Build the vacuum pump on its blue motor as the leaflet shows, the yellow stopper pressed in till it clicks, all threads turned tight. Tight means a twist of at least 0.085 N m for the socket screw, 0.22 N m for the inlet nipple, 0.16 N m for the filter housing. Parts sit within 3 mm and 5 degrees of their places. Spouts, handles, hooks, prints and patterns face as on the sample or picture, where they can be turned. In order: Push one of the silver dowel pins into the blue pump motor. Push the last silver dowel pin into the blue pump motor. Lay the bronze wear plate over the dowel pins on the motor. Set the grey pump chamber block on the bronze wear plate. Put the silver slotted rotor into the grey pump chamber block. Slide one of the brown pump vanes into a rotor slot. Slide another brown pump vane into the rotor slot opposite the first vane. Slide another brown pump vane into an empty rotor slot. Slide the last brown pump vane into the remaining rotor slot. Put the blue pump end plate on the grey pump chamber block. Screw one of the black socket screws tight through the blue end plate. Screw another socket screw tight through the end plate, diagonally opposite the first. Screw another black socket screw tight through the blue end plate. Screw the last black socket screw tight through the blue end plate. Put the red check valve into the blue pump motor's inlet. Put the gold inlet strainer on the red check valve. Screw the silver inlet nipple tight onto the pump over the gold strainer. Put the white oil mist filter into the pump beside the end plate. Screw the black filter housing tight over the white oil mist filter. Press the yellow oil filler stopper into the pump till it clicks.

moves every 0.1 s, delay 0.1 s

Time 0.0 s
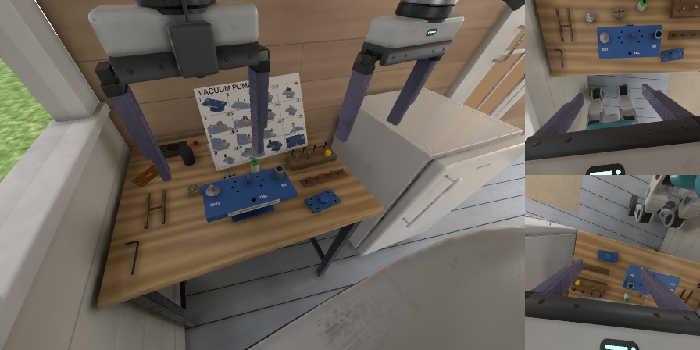C545 R552553333500600500409500458128e611498289 L481548305500600500591500542128e421494262

hold
B503500496
B510500484
B521499469
R501501501 B531499455
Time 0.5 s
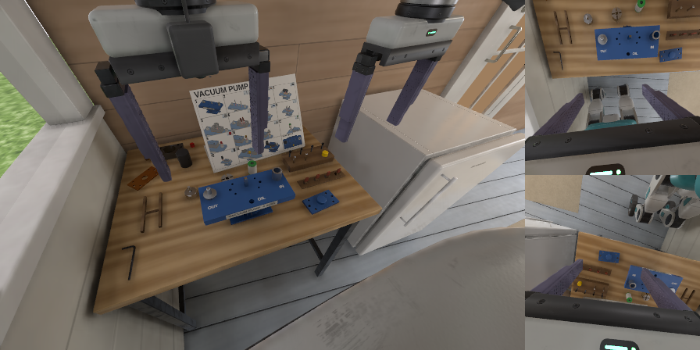C545 R552553333500600500409500458128e611498290 L481548305500600500591500542128e420494262

L501501502 B538498444
B543498435
R501500500 B547497430
B548497428
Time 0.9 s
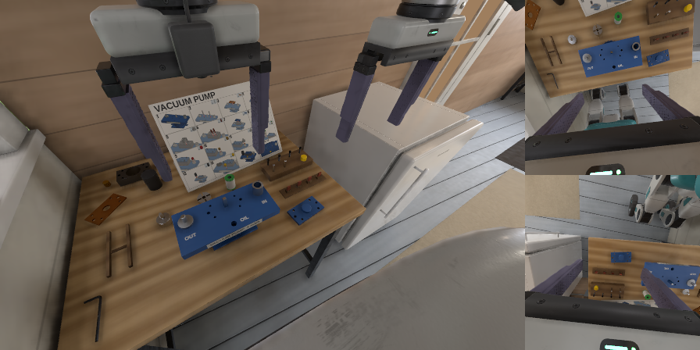C545 R552553333500600500409500458128e610498289 L481548305500600500591500542128e421494257

B546497431
B541497437
B535498447
B527499459
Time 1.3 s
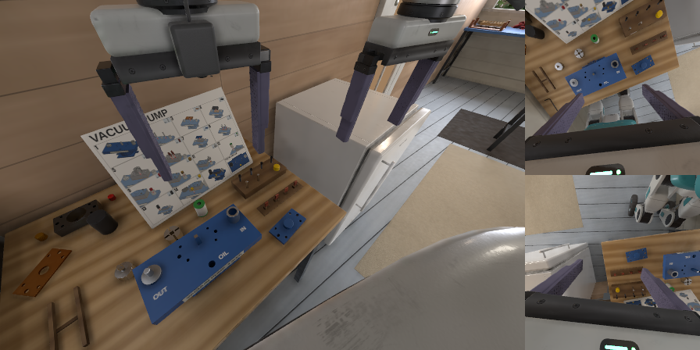C545 R552553333500600500409500458128e611498288 L481548305500600500591500542128e421494262

B517499473
R499499499 B507500488
R499499499 L500499499
hold
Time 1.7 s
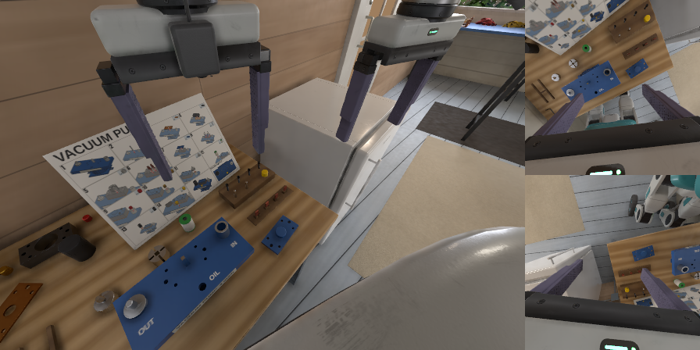C545 R552553333500600500409500458128e611498289 L481548305500600500591500542128e421494262

hold
hold
L500500500
R500500500
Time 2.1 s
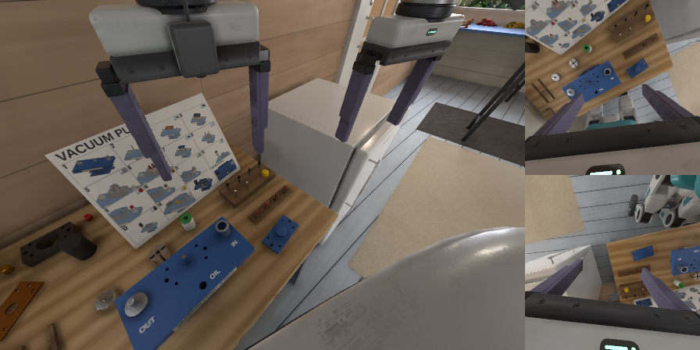C545 R551553333500600500409500458128e611498289 L481548305500600500591500542128e421494262

hold
hold
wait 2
R502500500500501500500
R505501501500503501500
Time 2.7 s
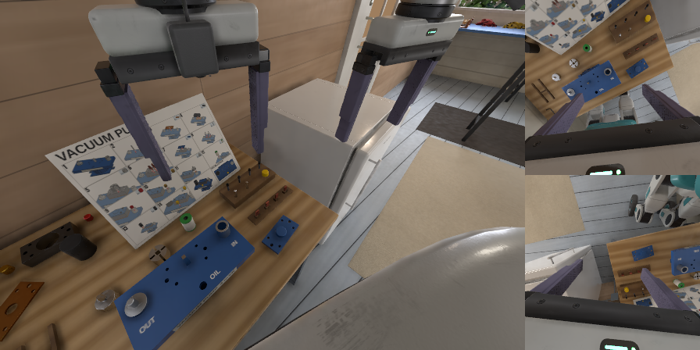C545 R552553333500600500409500459128e611498289 L481548305500600500591500542128e421494262

R508502501500504501500e506504495
R511504502500505501500e507504493
R512504502500506502500e509507492
R514506502500506503500e511510492
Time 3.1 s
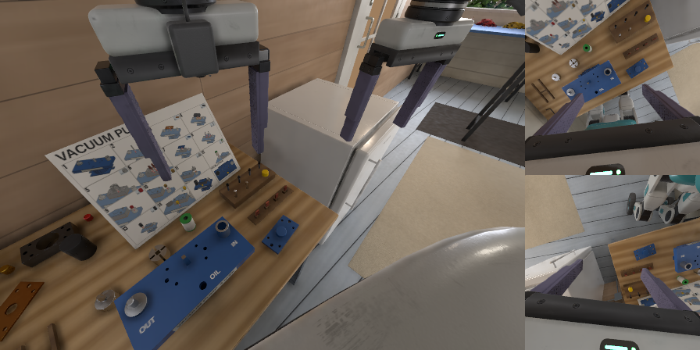C545 R556554334497600500406498466128e614501286 L481548305500600500591500542128e421494262

R515508501500507503500e512512491
R514510500499508503500e512514492
R514512500499508503500e512517492
R513514500499508504500e512519492
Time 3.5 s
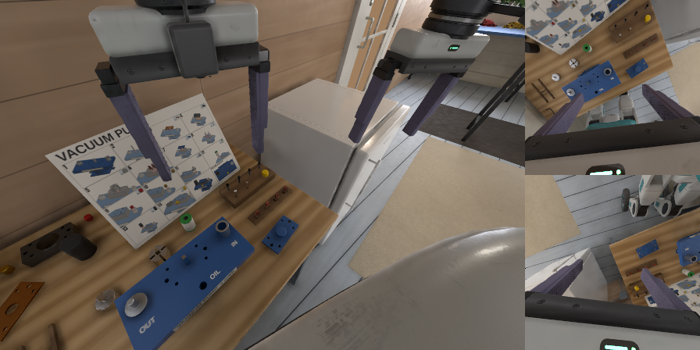C545 R562559334492600500403492477128e620508283 L481548305500600500591500542128e421494262

R510516500498508505500e511521494
R507518500497507505500e509522497
R503520499497507505500
R499521499497506505500e506526501
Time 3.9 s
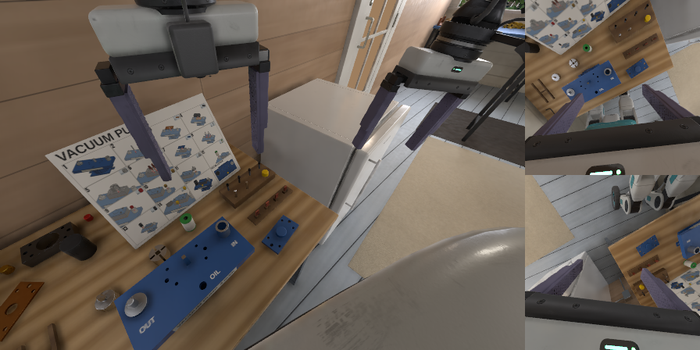C545 R565565334485599498402485487128e623515281 L481548305500600500591500542128e420494262

R494522498496504505500e504526504
R489522498496502504500e501527509
R485521499497501504500e499525511
R481520499497500503500e497523513
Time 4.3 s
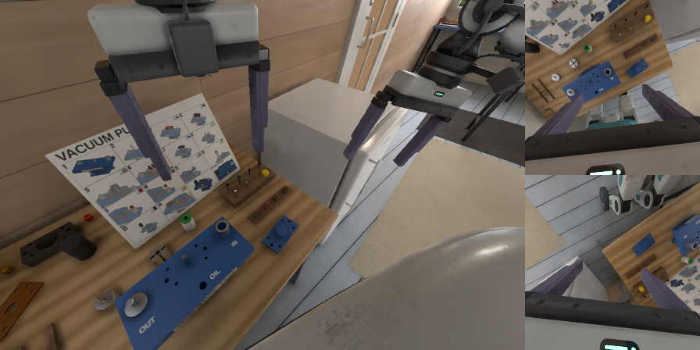C545 R561576334476597493403476494128e625529284 L481548305500600500591500542128e421494262

R477519499497498502500
R475517499497497501500e492521519
R474515499498496501500e489514519 Le499498500
R474512499499496500500e488509519 Le500499499
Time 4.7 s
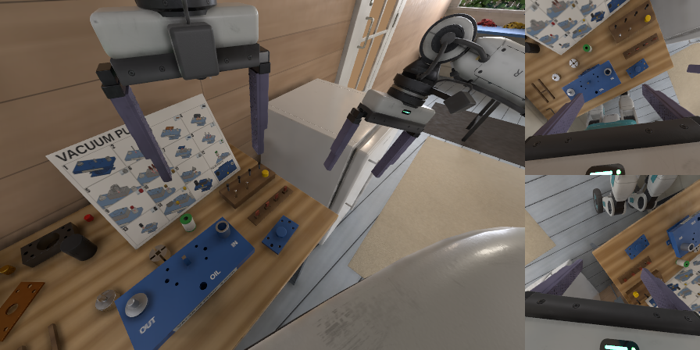C545 R551584333474596488404473491128e621538292 L481549305500600500591500542128e420494262

R474509499501495498500e487507521
R475508499501495497500e486503521
R478506499502495497500e485498520
R480504500502494496500e485496519
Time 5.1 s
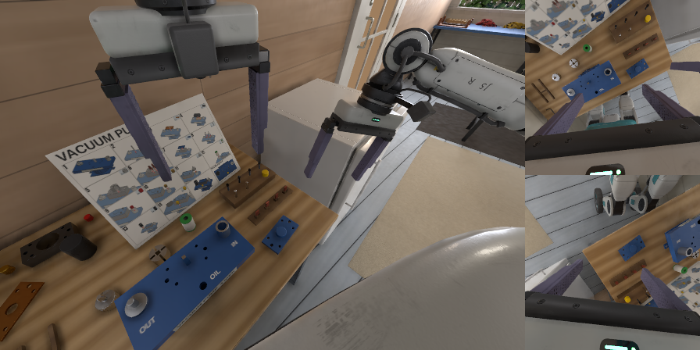C545 R540587333479597488404477483128e615539301 L481548305500600500591500542128e421494262

R483503501503495495500e485494518
R486502501504496495500e486491516
R489501501504496495500e487489513 Le500500500
R491500502504496495500e487489511
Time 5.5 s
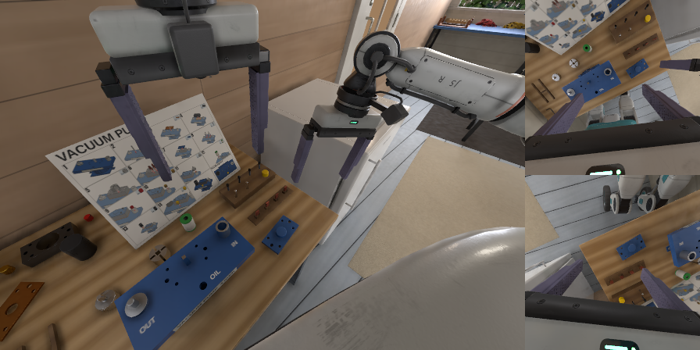C545 R533588333488599491404486476128e608536308 L481548305500600500591500542128e421494262

R493500503504497494500e488487510
R495499503504498495500e490489508
R496499503504498496500e492491506
R498499503503498496500e493491505
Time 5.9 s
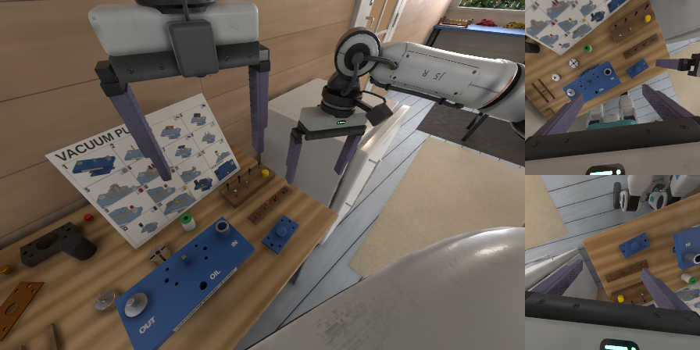C545 R531588335495600496404494472128e605532311 L481548305500600500591500542128e421494262

R499499503502499497500
R499499502502499498500
Re499495500
hold
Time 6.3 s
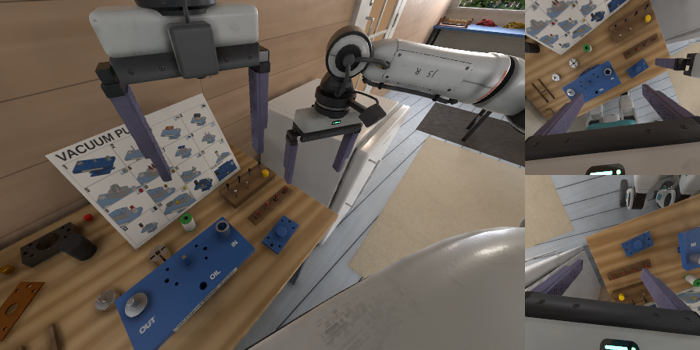C545 R531587336500600500405500470128e602528313 L481548305500600500591500542128e421494262

hold
hold
R489499503500500499460 L489500501500498500500
R477499506500500499460 L477501502500496500500
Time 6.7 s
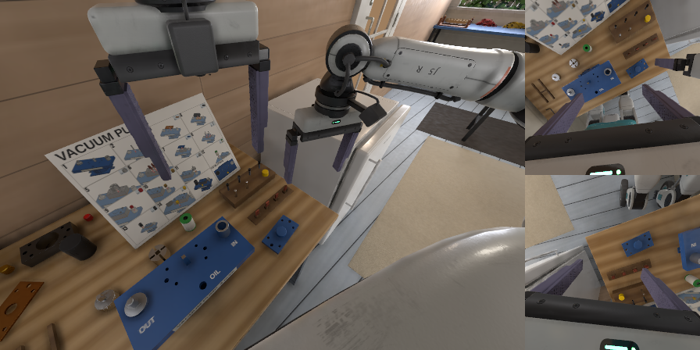C545 R529587336500600500405500470128e600527314 L479548305500600500590500543128e419494261

R463503509500500500460 L464505504500493500500
R456507511 L457508505500491500500
R452511512 L453510506500491500500
R450513512501500500460 L451512505500491500500
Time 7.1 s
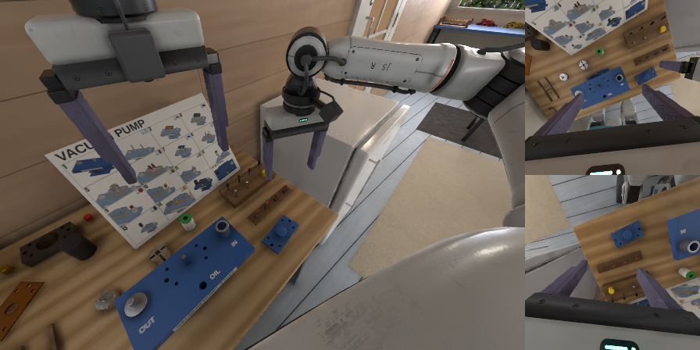C545 R511589341500600499405500470088e584527323 L462550307500600500585499553128e407497257

R450516512501500500460 L450514505500490500500
R451518512501500501460 L451514505500490501500
R453522512500500501473 L452515506499491501500
R456525511 L452516506499491501500e480509486
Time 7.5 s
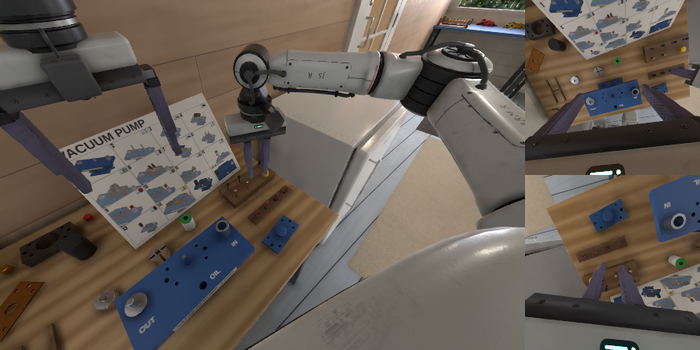C545 R490597346501600499405501470021e562530329 L440557310500600500576500565128e396503251

R463529509 L452518505500490500500
R472529508 L453519505501491500500
R484525505 L454521505500491500500
R493519503 L455523505500491501500
